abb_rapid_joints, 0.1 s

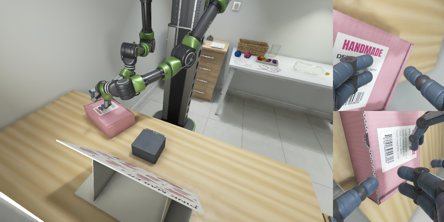R joints -14 -14 121 -3 -102 30, 467 -183 132, 69 -21 -70, 67 -21 72, 23, tips 0 -21 145, 12 19 147, -12 19 147. L joints -26 31 52 78 -61 89, 591 -212 123, 2 -59 -81, 3 -81 59, 38, tips 0 28 145, 12 -27 147, -12 -27 147. Torso joints 656. Base. Camera 1031 346 619, -72 -28 -64, -41 91 7
T_ROB_R: MoveAbsJ [-14.1,-13.6,120.8,-2.7,-101.9,30.5], vmax, fine, tool0;
T_ROB_R: g_MoveTo 23.4;
T_ROB_R: Set_thumb [0.0,-21.1,145.3];
T_ROB_R: Set_index [11.5,19.4,146.7];
T_ROB_R: Set_middle [-11.5,19.3,146.8];
T_ROB_L: MoveAbsJ [-25.9,30.7,51.9,78.1,-61.5,89.0], vmax, fine, tool0;
T_ROB_L: g_MoveTo 37.7;
T_ROB_L: Set_thumb [0.0,27.7,145.5];
T_ROB_L: Set_index [11.5,-27.1,146.6];
T_ROB_L: Set_middle [-11.5,-27.0,146.9];
Set_torso [656.1];
Set_base [0.0,0.0,0.0];

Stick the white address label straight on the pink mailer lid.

T_ROB_R: MoveAbsJ [-9.8,-16.8,130.0,-2.6,-102.2,30.5], vmax, fine, tool0;
T_ROB_R: g_MoveTo 68.4;
T_ROB_R: Set_thumb [0.0,-46.5,145.3];
T_ROB_R: Set_index [11.5,45.4,146.7];
T_ROB_R: Set_middle [-11.5,45.2,146.8];
T_ROB_L: MoveAbsJ [-26.5,25.0,59.4,77.2,-60.5,91.3], vmax, fine, tool0;
T_ROB_L: Set_thumb [0.0,27.1,145.9];
T_ROB_L: Set_index [11.5,-27.5,147.1];
T_ROB_L: Set_middle [-11.5,-27.3,146.7];
Set_base [0.1,0.0,0.0];
